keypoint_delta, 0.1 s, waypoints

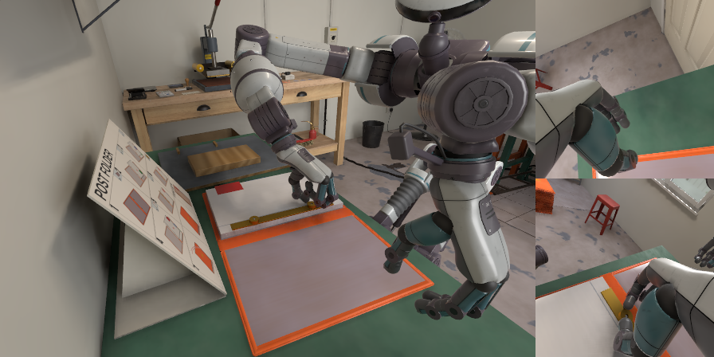R 99 407 619, 0 100 -1, 78 -1 -63, 8, tips 24 37 133, 27 75 136, 9 56 79. L 192 325 285, -32 90 30, -55 -44 71, 41, tips 22 -28 153, 30 -88 154, 6 -89 154. Base. Camera 434, -2 46 89, 100 5 0

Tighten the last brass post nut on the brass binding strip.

R499500500494500500504500499t500499500i501501500m500500500 L500501500497499503502503496t500500500i500500500m500500500 B500500500
